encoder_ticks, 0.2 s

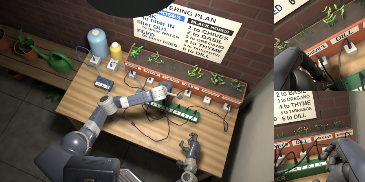R joints 46 4 -35 105 62 -50 -8, 530 -125 966, 38 76 -52, 89 -17 42, 26, tips 16 18 106, 17 75 108, 6 44 74, -10 40 66, -21 39 59. L joints 14 72 -54 71 29 -94 63, 644 103 1034, 1 -14 -99, -91 -40 5, 0, tips 14 -38 125, 24 -47 125, 6 -53 125, -10 -42 60, -21 -41 54. Torso joints 587. Base. Camera 90 -176 2372, 31 29 -91, 66 -75 -2
2574,2092,1654,3237,2757,1485,1958,26,16,18,106,17,75,108,6,44,74,-10,40,66,-21,39,59,2211,2868,1435,2861,2383,977,2760,0,14,-38,125,24,-47,125,6,-53,125,-10,-42,60,-21,-41,54,587,0,0,2048

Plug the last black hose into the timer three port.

2573,2085,1653,3232,2760,1492,1946,26,16,18,106,16,75,108,6,44,74,-10,40,66,-21,39,59,2216,2860,1424,2851,2370,988,2753,0,15,-45,123,23,-46,124,7,-50,125,-10,-41,60,-21,-41,54,587,0,0,2048
